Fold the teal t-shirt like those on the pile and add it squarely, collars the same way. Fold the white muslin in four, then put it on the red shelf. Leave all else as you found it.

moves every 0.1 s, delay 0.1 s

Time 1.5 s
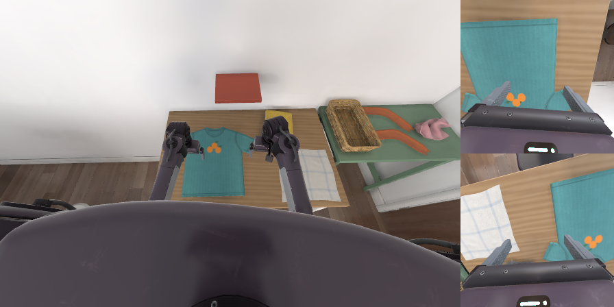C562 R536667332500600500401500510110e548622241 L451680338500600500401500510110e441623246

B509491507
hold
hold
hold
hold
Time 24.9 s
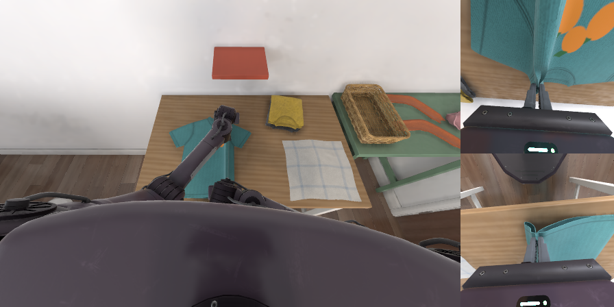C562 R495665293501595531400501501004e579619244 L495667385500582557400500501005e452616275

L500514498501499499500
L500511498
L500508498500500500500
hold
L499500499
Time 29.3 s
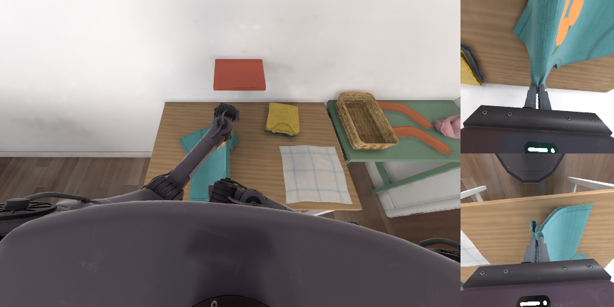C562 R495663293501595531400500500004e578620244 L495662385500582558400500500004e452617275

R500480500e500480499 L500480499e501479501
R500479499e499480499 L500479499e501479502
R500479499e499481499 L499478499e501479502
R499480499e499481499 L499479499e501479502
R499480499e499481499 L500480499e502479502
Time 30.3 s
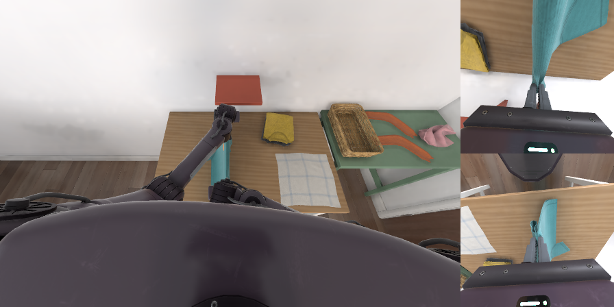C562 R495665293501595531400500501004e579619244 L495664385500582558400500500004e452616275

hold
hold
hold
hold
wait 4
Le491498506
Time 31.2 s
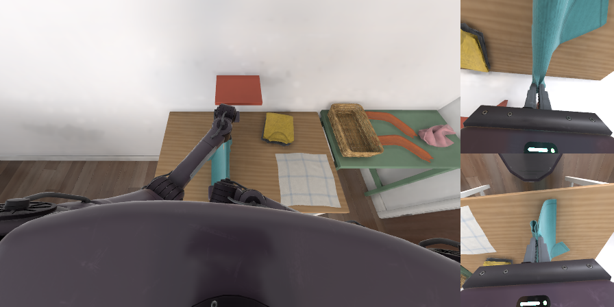C562 R495665293501595531400501501004e579619244 L495664385500582558400500500004e452616275

Le482497511
Le480495512
Le482493513
Le483492513
Le484492514
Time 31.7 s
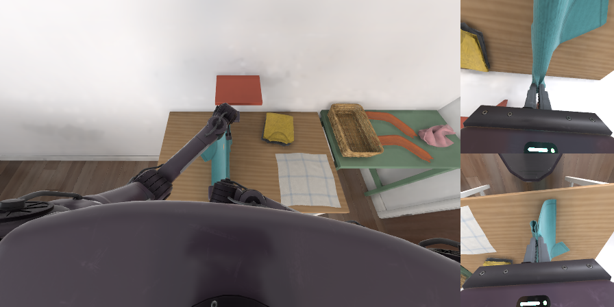C562 R495665293501595531400501501004e579619244 L495664385500582558400500500004e443614279

Le486490515
Le488488515
R500499499500499500500 L498499499e491491511
R500499499501498501500 L495498499500499500500
R501498499502497501500 L492497500502497500500
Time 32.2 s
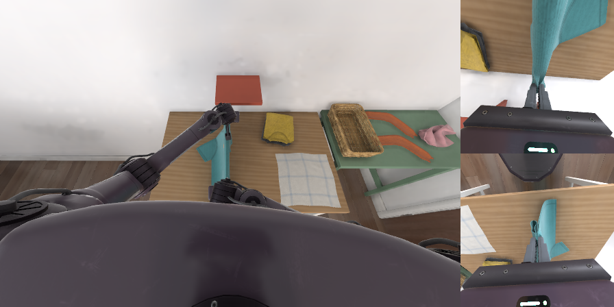C562 R495665293500595531400500499004e579619243 L495664385500582558400500500004e435609286

R502496500503496500500 L488496500503495500500
R502495501503495500500 L485496500503494500500
R503495502504493500500 L482495501503494499500
R504495503504493499500 L480494501504493499500
R504494504504493499500 L481493501504492500500
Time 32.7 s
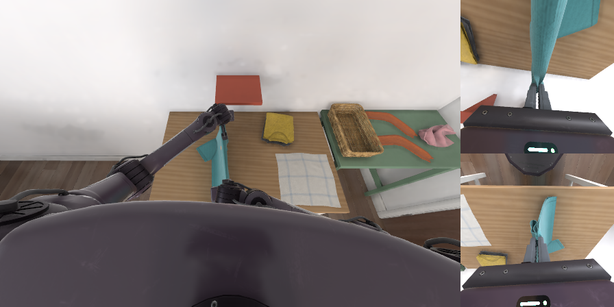C562 R496663294497593536401500489004e583617246 L487662386495579561401501490004e430609285

R504494504503492500500 L481494501504492500500
R504494505503492500500 L481494502504493499500
R505494506504493499500 L481494501504493499500
R505493507504493498500 L481493501504492499500
R505493507504492499500 L481493501504492499500
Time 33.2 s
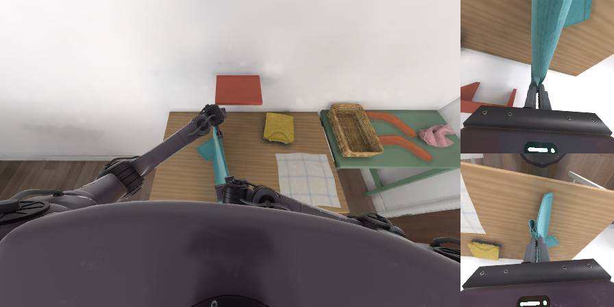C562 R499659298493590542403503475004e589614249 L476659387486574566403504476004e424608284

R505493508504492499500 L482492501504492499500
R506493509503493499500 L482492501503492499500
R506493508503493499500 L483492501503493499500
R506494508504492498500 L483492500504493499500
R506493510504492498500 L484492500504492499500
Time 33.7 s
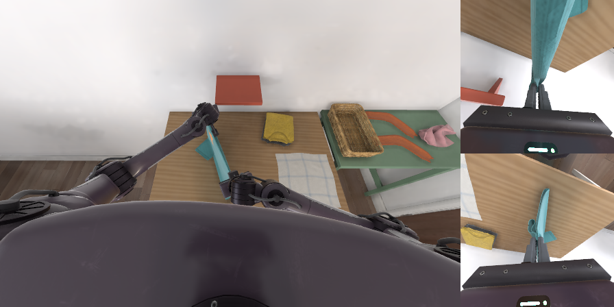C562 R502656303488588546408507462004e593611248 L466655388478570568408508462004e419607283

R505492511503493499500 L484492501503492499500
R506493512503493498500 L483492501503492498500
R506492513503492498500 L484491501504492498500e494495502
R506491514503492498500 L484491502504492499500e495495504
R505491515504493498500 L484490502503492498500e497496503
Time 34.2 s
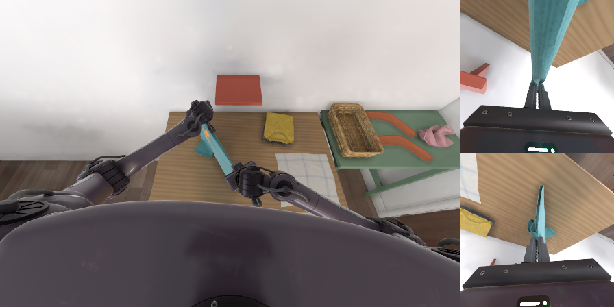C562 R505652310484585549415513449004e594611246 L457651389470566569415514450004e415605283

R505491516504493498500 L485491502503493498500
R506490518503493498500 L486490503503493498500
R506491517503493498500 L486490502503492498500
R506491517503492497500 L486490502503492498500
R506490518503492497500 L487490501503492498500
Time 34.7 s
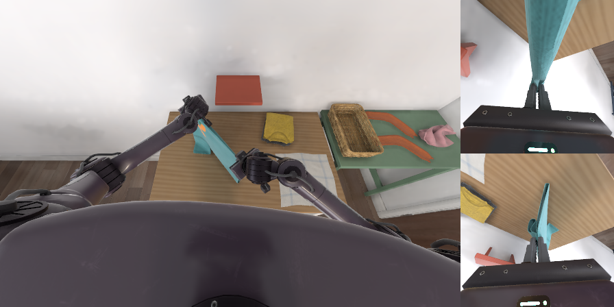C562 R508647320480583552424520439004e591614243 L449646391463564567423520439004e413603284

R507491518503493497500 L488490501503492497500
R508491518503493497500 L489490500503493497500
R507490518503493497500 L490491499503493497500
R507490518503492497500 L490490499503492497500
R508490519503492497500 L490490499503492497500
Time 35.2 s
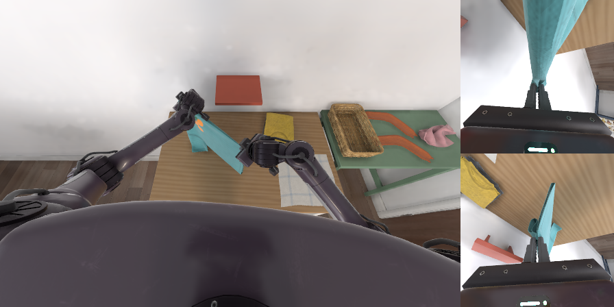C562 R512642331477581553435528430004e585616245 L442641392457563565434528430004e412602285

R508490520503492497500 L490490498503492497500
R507490521503492496500 L491489498503491497500
R507490521503492496500 L492489497503492497500
R507489520503493497500 L492490497503492497500
R507489520503492497500 L492490496503492497500
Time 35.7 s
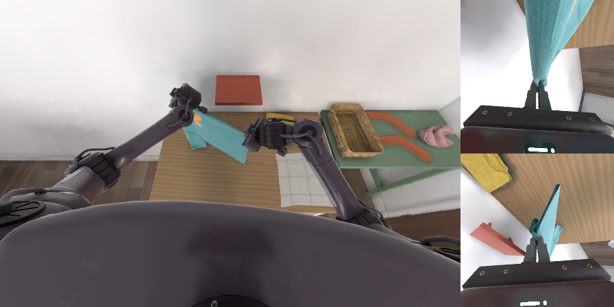C562 R516637343474580554448536422004e582615253 L437636391451562561448536422004e411600286

R507490520503492496500 L493489496503492497500
R506491520503493496500 L494490496503492496500
R505491519503493496500 L494491496503493496500
R505492518503493496500 L495491496503493497500
R505492517503494497500 L496492496502493497500
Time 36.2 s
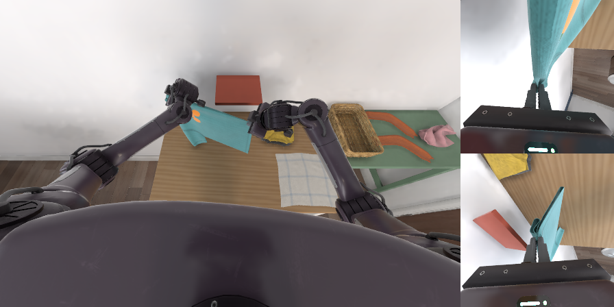C562 R519632355472579554463543418004e583611263 L433631390447563557462543418004e409598287

R504493516502494497500 L497493495502494497500
R504493515502494497500 L497494495502494497500
R503493514503495497500 L497494495502494497500
R503494514503495497500 L498494495502494497500
R503494514502495497500 L498493495503495497500
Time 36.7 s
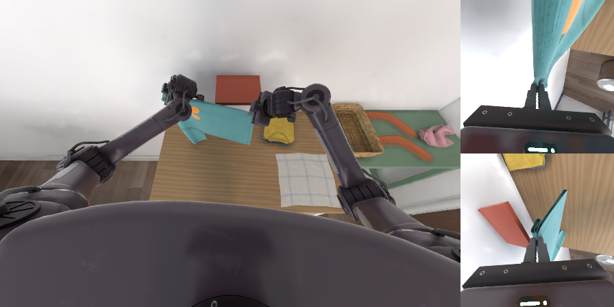C562 R520629364470578555475549416004e583606270 L431628388445564553475548416004e409596288

R503494514502495497500 L498494496503495497500
R503495513502495497500 L498495496502495497500
R502495513502495497500 L499495495502495497500
R502494513502495497500 L499494495502495497500
R501495512502495497500 L499495495501495497500
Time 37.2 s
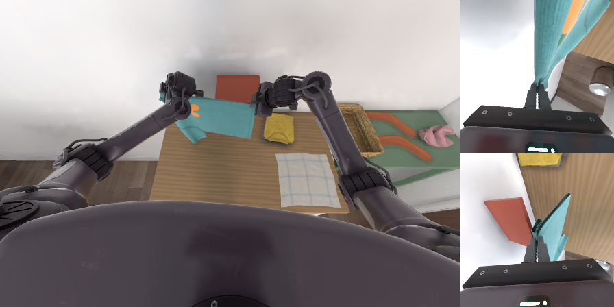C562 R522626373470578554486553416004e583602276 L430625386444565551486553417004e408595289

R501495511502496497500 L500495495501496497500
R502495511502496497500 L500496495502496498500
R502496510502496497500 L500496495502496498500
R501497508502497498500 L500496496502496497500
R501498506501497498500 L500497496501497498500
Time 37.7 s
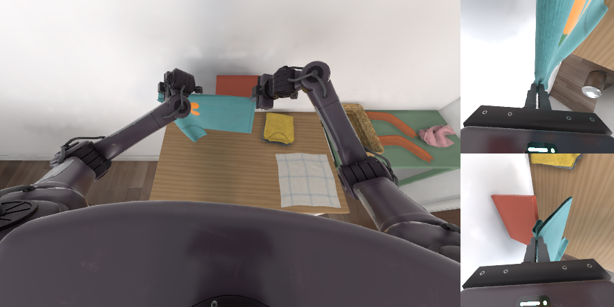C562 R522625380469578554496556417004e582597281 L430624384443566548495556417004e407593290

R501498505501498498500 L500498496501498499500
R501498503501499499500 L500498497501498499500
R500498501
hold
hold
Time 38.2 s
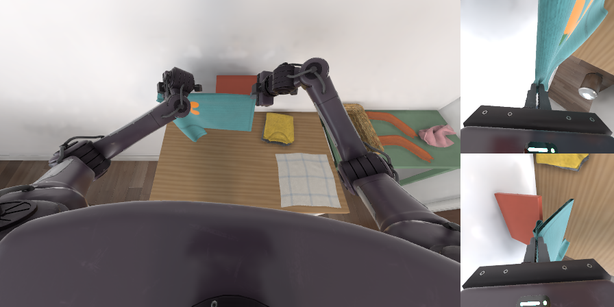C562 R522624382470578555499557418004e582595283 L430623383443567547499557418004e407593290

hold
R501499498500499500500
L501499498
L502498497
hold
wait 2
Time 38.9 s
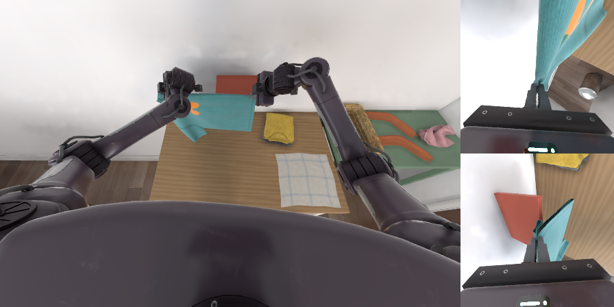C562 R522624382469578554500557418004e582595283 L430623383443567547499557418004e406593290

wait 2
R501501498501500500500 L501502499
R501503498 L501504500
R501506498 L500506499
R501508497 L500508497
R501511496 L501511496
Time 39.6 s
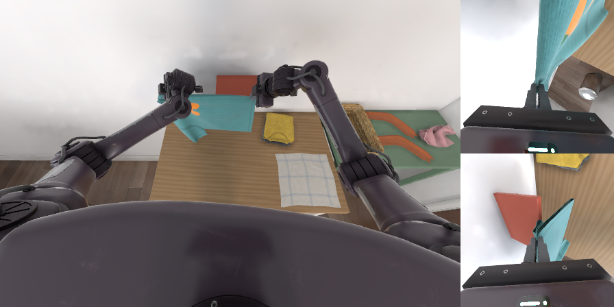C562 R522626382469578555500557418004e582596282 L430625383443567547499557418004e407594290

R501512495 L501512495
R501513494 L501513494
R500513493 L501513493
R500513491 L500513491
R500513490 L500513490
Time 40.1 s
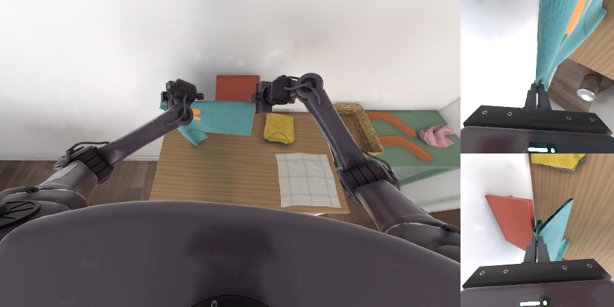C562 R522633380469578555500557418004e583599279 L430632381443567547499557418004e408596288

R500515487 L500514487
R501514485 L500514485
R501514483 L500514483
R501514482 L500514482
R500515481 L501514481
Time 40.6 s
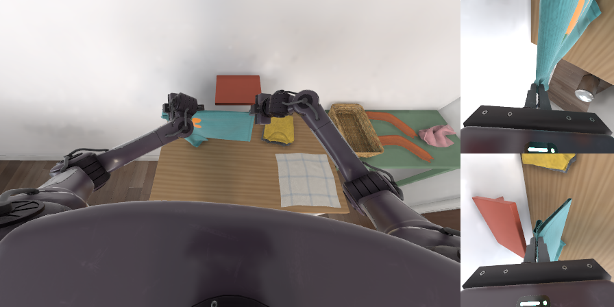C562 R522641373469578555500557418004e587603272 L430641374443567548499557418004e405598284

R500515481 L501514480
R500515480 L500515480
R500514480 L500514480
R501515480 L500514480
R501515481 L501514481
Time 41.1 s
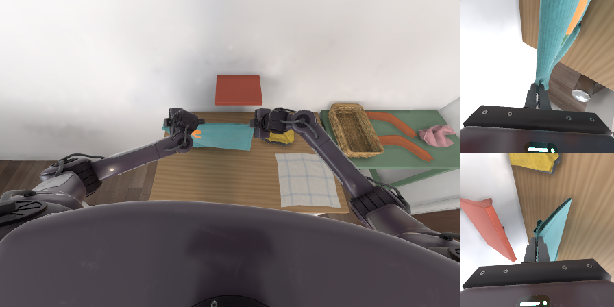C562 R522650363469578555500557418004e591606264 L430649364443567548499557418004e401597281

R500514482 L501514482
R500514483 L500514483
R500514483 L500514483
R501514483 L501513483e496502493
R501514483 L501513483e497502493
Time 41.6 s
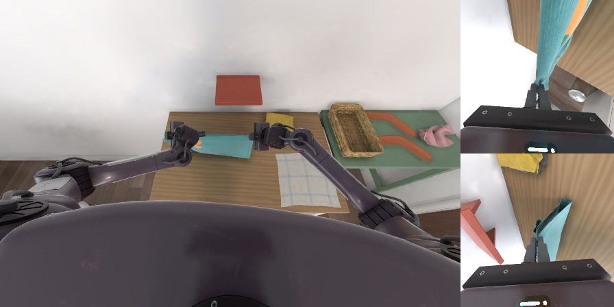C562 R522659354469578555500557418004e595608256 L430658355443567547499557418004e399597278

R500513483 L500514483
R500514483 L500514482499500499500
R500514483499500500500 L500513483
R500513484 L500513483
R500514483 L501514483
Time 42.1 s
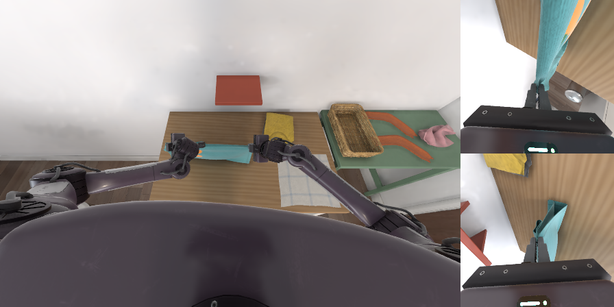C562 R522667345469578554499557418004e597608250 L430666346444568547500557418004e397598275

R501514483 L501514483499499501500
R501514483499500500500 L501513483
R500514483 L500513483499500500500
R500514483 L500513483
R500514483 L500513483
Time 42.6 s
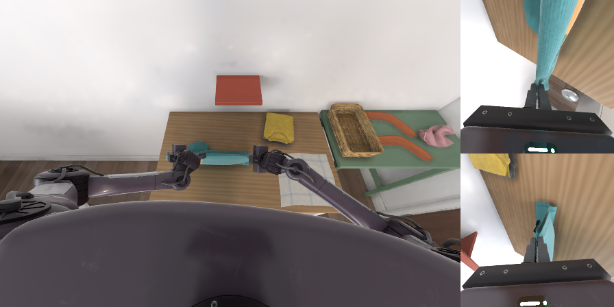C562 R522675336469579553499556417004e599608244 L429674337443568546499555417004e397599275

R500513483499500500500 L500513483499500500500
R500513483 L500514482
R500514483 L501514482
R501514483 L501513483
R501515483499500499500 L501514483
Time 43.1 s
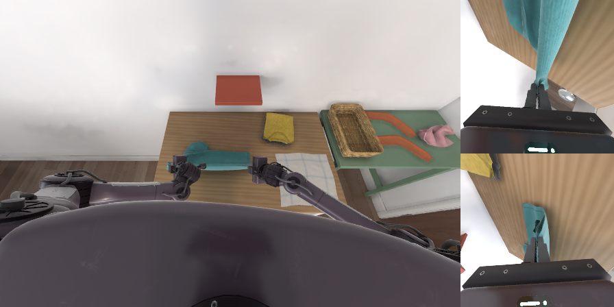C562 R522683328469579552499555416004e600609240 L429682328443569545499555416004e399601273

R500515482 L500515482499500500500
R499515482 L500515481
R500515481 L500514481
R501515482499500500500 L500515481499500500500
R501515482 L500514482
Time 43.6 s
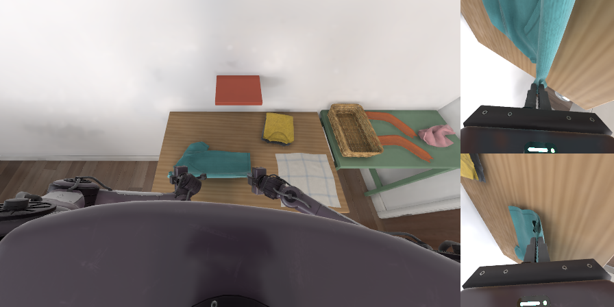C562 R522692318470580552500554416004e600609235 L429691319443569545499554416004e401604270

R500514482 L500514482
R499513483499500500500 L501513483499500499500
R500513484 L500513483
R500512484 L500511484
R500511485 L500510485e503504498
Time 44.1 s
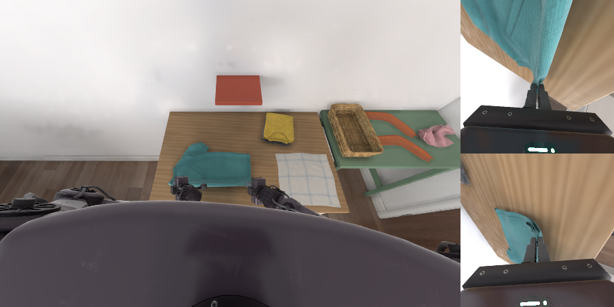C562 R522700309470581550500552415004e599610232 L429699310443570543500552415004e402608265

R500509486499500500500 L500509486499500500500e502503498
R500508487 L500508487
R500508487 L500508487499499500500
R500507487 L500507488
R500506488499500500500 L500506488499500500500
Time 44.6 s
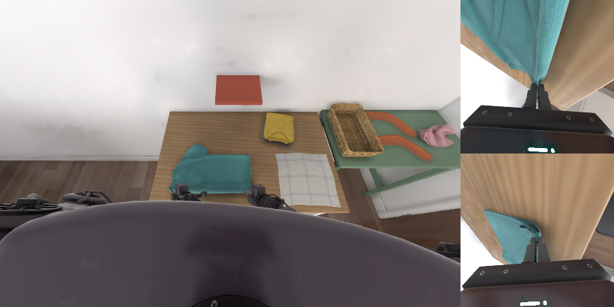C562 R522705302470582549500552414004e598610229 L429704303443571542500551414004e404609263

R500506490 L500506489
R500505491 L500504491
R500503492 L500503492
R500502494 L500502494
R500501496 L500501496
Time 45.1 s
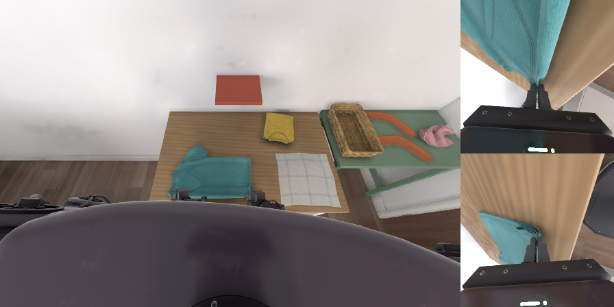C562 R522708297469582548499551414004e598610227 L429707298443571542499551414004e405611261

hold
hold
R500500499 L500500499
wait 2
L500499499
R500499499499500500500 L500499499499500500509
hold
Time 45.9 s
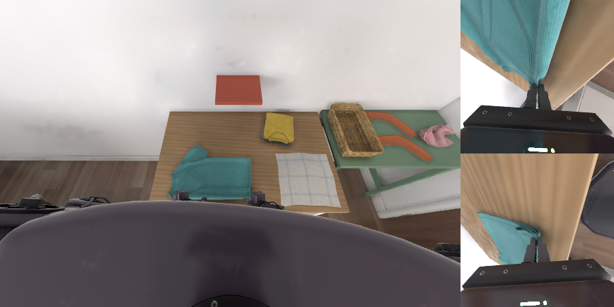C562 R522709296469582548499551414004e598611227 L429708297443571542500550414004e405611260

R500499499500500500510 L500499499500500500510
R500499499500500500506 L500499498500500500506
R500499498500500500512 L500499498500500500510
R500499498 L500498497
R500499496500500500519 L500498497500500500509
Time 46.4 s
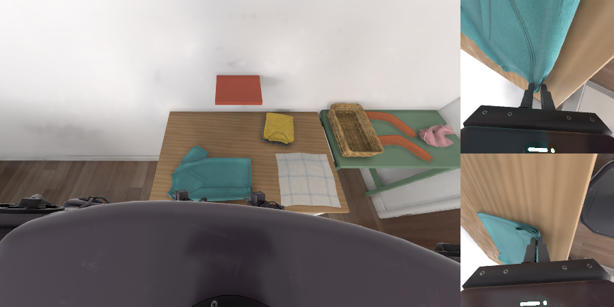C562 R522708296470582548499550413004e598610227 L429708296443571541499550413014e405611260

R500498496 L500498497
R500497496499500500519 L500498496500500500509
R500497497 L501497496
R500495496500500500503 L501494496
R500491494499500500500 L500491495499500501500
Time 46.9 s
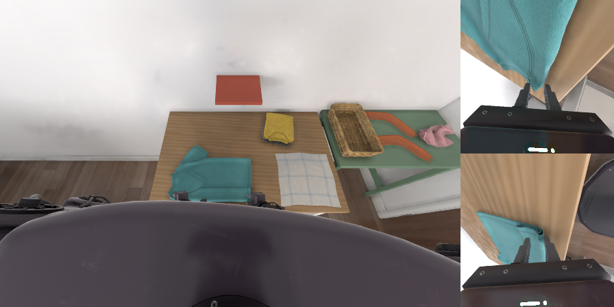C562 R522707294469583547499549413028e599610226 L429707295443571541499550413028e405611261

R500487492498500500500 L500487493498500501504e497492515
R500485492 L500485491498500500500e495488521
R500486492499500500503 L500485492e496489521
R500487494499500500500 L500488494499500500500e499491518
R500491496499500500500 L499491496e499494511
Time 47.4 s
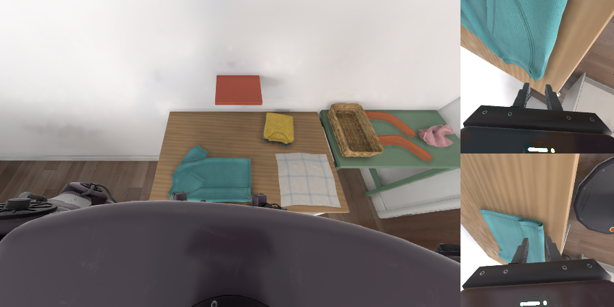C562 R522701291469584545499547412034e602607224 L429700291443572539499547412032e403606270

Le500497504
hold
hold
hold
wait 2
L500500500
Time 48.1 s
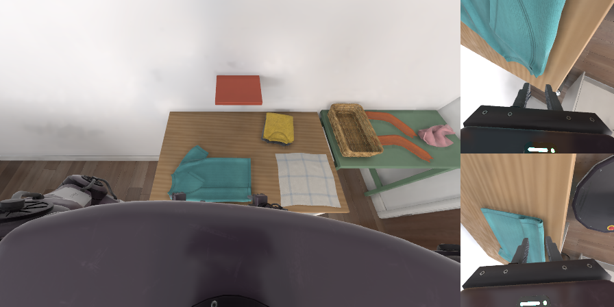C562 R522699290469584544499546411034e604606224 L429698291443572539499547412032e403605273

hold
hold
hold
R501494502499500499500 L501494503499500499500
R501488504497500499500 L503488507497501498500e485491498
R500482508496501499500 L504483512495501496500e479487491
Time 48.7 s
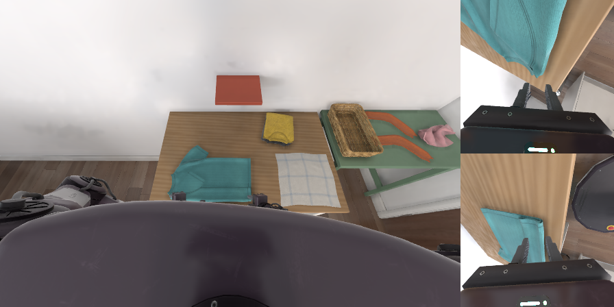C562 R522698290470585544500546411034e604606224 L429697292443573538499546411032e402604272

R500478511495501498500 L505479516495501495500e477489482
R500475513494501497500 L505477518494502494500e479492473
R501475514493501497500 L506476521493503494500
R501477515493501498500 L506478522494503494500
R501481514493501498500 L506480523495502495500
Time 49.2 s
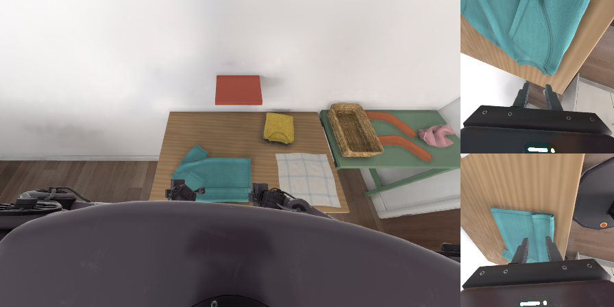C562 R522686297474590535499536407034e605605228 L433686301452582531500535406032e391599261

R501484516493501497500 L506483524494502495500
R501487518493501497500 L507486526494502494500
R501490519494500497500 L506489527495501494500
R501493519495500497500 L506492528496501495500
R501494520495500498500 L507494528496501495500
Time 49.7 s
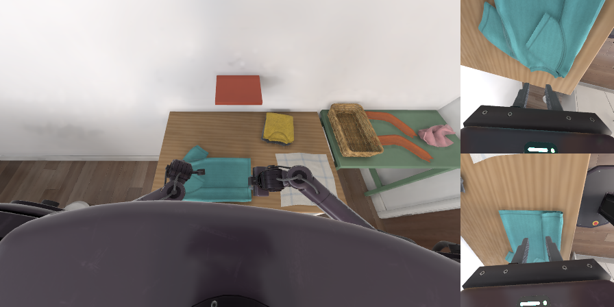C562 R523677307479595524499525403034e595613236 L436678315463590522500524403032e399609243

R501495521495500498500 L508494528496500495500
R501495522495500498500 L508494528496500495500
R501495523495500497500 L509494530496501495500
R501495523496500497500 L510495531496501495500
R500496524496501498500e490490537 L510495531496500494500
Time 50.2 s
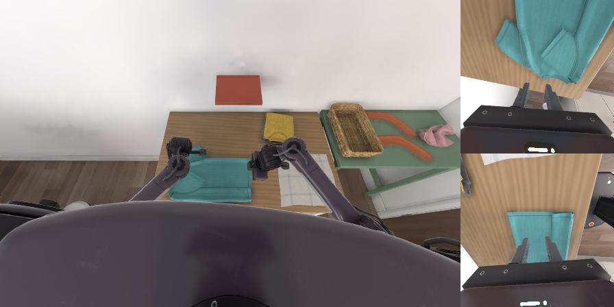C562 R523675319483597515500515401034e582616251 L440675331472595514500515401032e416619245

R501496526496501498500e497482543 L510496532496500494500
R502496527496500498500e497478544 L510496533496501495500
R502497527495500498500e495477542 L510496534496501495500
R501497528496500498500e492475540 L510497534497501495500
R500497528496500498500e490473537 L510498532497501495500
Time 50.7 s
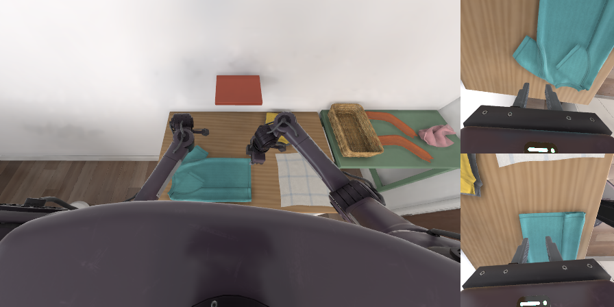C562 R524673334488599507500507400034e579607272 L446673350483598506500506400032e433621260

R501497526496500498500e486474533 L510497530497500495500
R502498521497500498500 L509497525497500496500
R501499516 L507498519498500497500
R500498508500501499500 L504499510
R500498501
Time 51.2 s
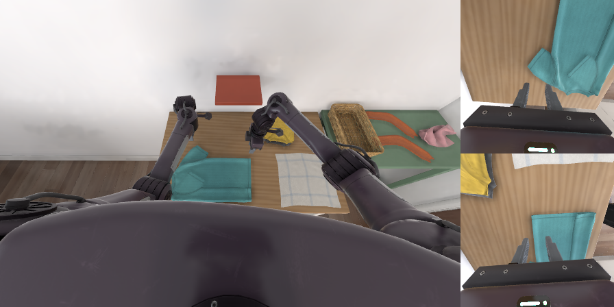C562 R524673347491600500500500400034e572596286 L451673365491600499500499400032e444615276

R501499498500500500500
hold
hold
hold
hold
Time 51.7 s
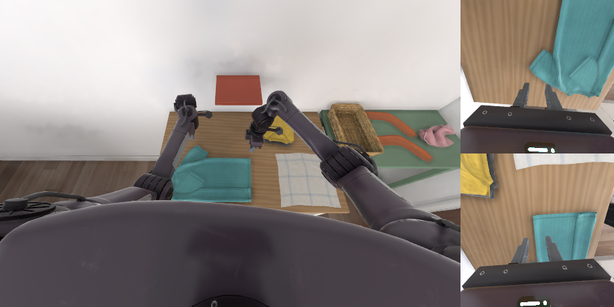C562 R524673348491600500499500400034e572595287 L451673366491600500500500400032e444615277

L499499499
hold
hold
R500499498
hold
R500500499 L500500499
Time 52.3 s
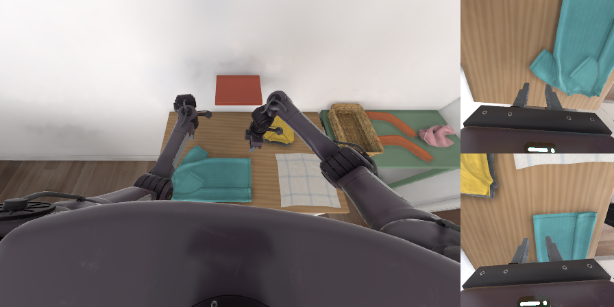C562 R524673348491600500499500400034e572596287 L451673366491600500500500400032e444615277

R500505499e498504502 L500504499e501504503
R500511498e498511502 L500511499e501511503
R501518498e498517502 L500518498e502516503
R501523499e497519502 L500523499e503518504
R500524499e497520501 L500524499e503519504
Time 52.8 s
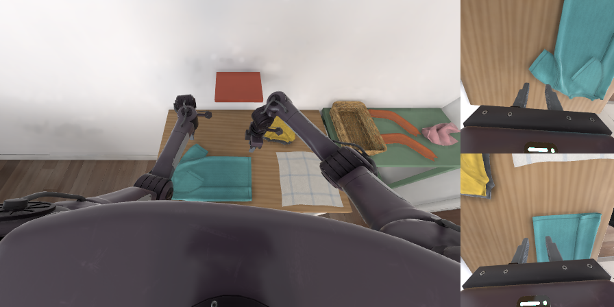C562 R524674348491600500499500400034e572594287 L451674366491600500500500400032e444614277

R500521499e498519502 L500520499e502519503
R500520498e498519502 L500519499e501519503
R500519498e498519502 L500519498e501519503
R500519498e497519502 L500520498e502519503
R500519499e497519502 L500520499e502518503
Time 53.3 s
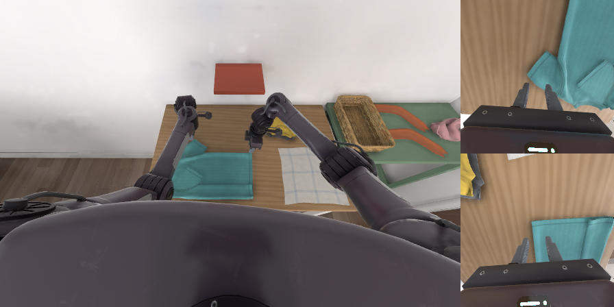C562 R524674348491600500499500400034e572595287 L451674366491600500500500400032e445614277

R500519499e498519502 L501519499e501518504
R500519499e498519502 L501518499e501519504
R501517499e498519502 L500517499e501519503
R501513499e499518502 L500513499e500518503
R500507498e499511502 L500507499e500511503
